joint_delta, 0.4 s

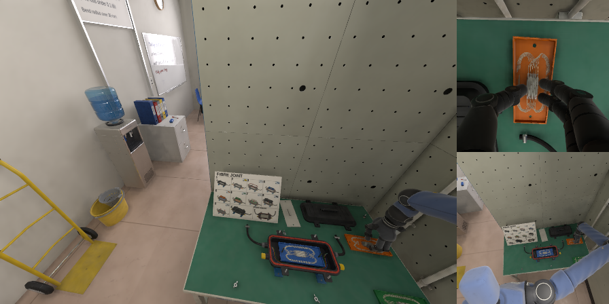R joints 81 68 -117 81 -56 1 -73, 656 -708 41, -1 -1 -100, -100 3 1, 20, tips 0 -22 177, 15 21 178, -15 21 178. Torso joints 897. Base. Camera 144 2 930, 81 12 -57, 14 -99 -1

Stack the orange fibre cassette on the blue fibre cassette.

R487495500493514499499501t500499500i500501500m500501500 B500500500
